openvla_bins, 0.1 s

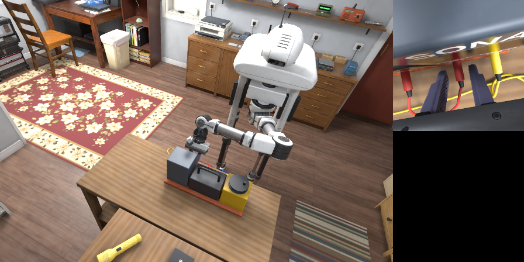R -20 160 1133, -25 91 32, -91 -33 24, 30. Base. Camera 1807, 9 -73 -68

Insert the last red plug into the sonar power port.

130 119 125 128 128 128 70 128 128 128
